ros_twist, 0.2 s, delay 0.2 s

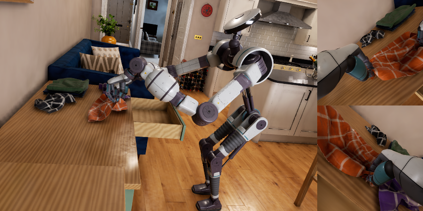R 855 -51 844, 0 1 -100, 98 20 0, 0, tips 22 50 152, 29 69 153, 4 65 155. L 892 240 958, -1 0 -100, -97 25 1, 0, tips 21 -46 153, 30 -63 155, 4 -59 153. Base. Camera 911 1529 1436, -20 -91 -35, -98 15 15

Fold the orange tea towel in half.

right_twist: {linear: {x: -0.001, y: -0.001, z: 0.050}, angular: {x: 0.00, y: 0.00, z: 0.00}}
right_gripper: {position: 0.000}
right_thumb: {thumb_x: 0.000, thumb_y: 0.000, thumb_z: 0.000}
right_index: {index_x: 0.000, index_y: 0.000, index_z: 0.000}
right_middle: {middle_x: 0.000, middle_y: 0.000, middle_z: 0.000}
left_twist: {linear: {x: 0.000, y: 0.000, z: 0.000}, angular: {x: 0.00, y: 0.00, z: 0.00}}
left_gripper: {position: 0.000}
left_thumb: {thumb_x: 0.000, thumb_y: 0.000, thumb_z: 0.000}
left_index: {index_x: 0.000, index_y: 0.000, index_z: 0.000}
left_middle: {middle_x: 0.000, middle_y: 0.000, middle_z: 0.000}
cmd_vel: {linear: {x: 0.000, y: 0.000}, angular: {z: 0.00}}
